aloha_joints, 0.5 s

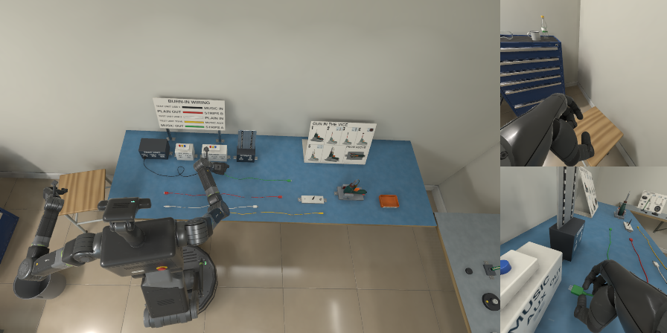R joints 31 21 -24 73 -14 -93 123, 549 -385 32, 40 -9 -91, -22 -97 0, 4, tips 18 33 106, 18 59 108, 7 45 63, -10 43 56, -22 42 51. L joints -12 61 10 110 22 -60 108, 457 521 170, 61 -19 -77, -30 -95 0, 14, tips 17 -27 107, 17 -68 108, 6 -43 74, -10 -40 66, -21 -39 60. Torso joints 367. Base. Camera -386 -327 1710, 47 -13 -87, -17 -98 5
[-0.213, 1.064, 0.169, 1.917, 0.381, -1.048, 1.890, 0.14, 0.017, -0.027, 0.107, 0.017, -0.068, 0.108, 0.006, -0.043, 0.074, -0.010, -0.040, 0.066, -0.021, -0.039, 0.060, 0.543, 0.364, -0.418, 1.270, -0.246, -1.630, 2.142, 0.04, 0.018, 0.033, 0.106, 0.018, 0.059, 0.108, 0.007, 0.045, 0.063, -0.010, 0.043, 0.056, -0.022, 0.042, 0.051, 0.367, 0.000, 0.000, 0.000]

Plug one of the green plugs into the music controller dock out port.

[-0.213, 1.064, 0.168, 1.917, 0.381, -1.048, 1.890, 0.14, 0.017, -0.026, 0.107, 0.017, -0.068, 0.108, 0.006, -0.044, 0.074, -0.010, -0.040, 0.066, -0.021, -0.039, 0.060, 0.589, 0.351, -0.419, 1.201, -0.239, -1.612, 2.117, 0.00, 0.018, 0.036, 0.104, 0.019, 0.053, 0.106, 0.007, 0.045, 0.063, -0.010, 0.043, 0.055, -0.022, 0.042, 0.052, 0.367, 0.000, 0.000, 0.000]
